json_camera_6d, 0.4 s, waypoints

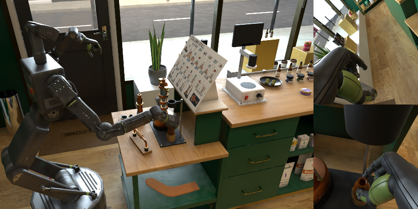R 91 126 1680, -5 51 86, 100 -5 8, 14, tips 16 25 124, 16 65 126, 7 45 62, -10 43 56, -22 42 51. L -448 -371 2023, 17 81 56, -89 37 -27, 31, tips 15 -15 124, 15 -78 125, 6 -43 74, -10 -40 66, -21 -39 59. Base. Camera 1074, -1 -86 -50
{"right": {"position": [0.091, 0.126, 1.680], "rotation": [-0.087, -0.861, 0.501, 0.995, -0.051, 0.084], "gripper": 0.014, "thumb": [0.016, 0.025, 0.124], "index": [0.016, 0.065, 0.126], "middle": [0.007, 0.045, 0.062], "ring": [-0.010, 0.043, 0.056], "little": [-0.022, 0.042, 0.051]}, "left": {"position": [-0.448, -0.371, 2.023], "rotation": [0.428, 0.455, -0.781, -0.888, 0.370, -0.272], "gripper": 0.031, "thumb": [0.015, -0.015, 0.124], "index": [0.015, -0.078, 0.125], "middle": [0.006, -0.043, 0.074], "ring": [-0.010, -0.040, 0.066], "little": [-0.021, -0.039, 0.059]}, "base": [0.000, 0.000, 0.000]}

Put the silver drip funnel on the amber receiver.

{"right": {"position": [0.091, 0.126, 1.681], "rotation": [-0.087, -0.861, 0.501, 0.995, -0.052, 0.084], "gripper": 0.022, "thumb": [0.015, 0.021, 0.124], "index": [0.015, 0.073, 0.126], "middle": [0.006, 0.044, 0.072], "ring": [-0.010, 0.040, 0.063], "little": [-0.021, 0.040, 0.056]}, "left": {"position": [-0.448, -0.371, 2.023], "rotation": [0.428, 0.455, -0.780, -0.888, 0.371, -0.271], "gripper": 0.031, "thumb": [0.015, -0.015, 0.124], "index": [0.015, -0.079, 0.125], "middle": [0.006, -0.044, 0.073], "ring": [-0.010, -0.040, 0.066], "little": [-0.021, -0.039, 0.059]}, "base": [0.000, 0.000, 0.000]}
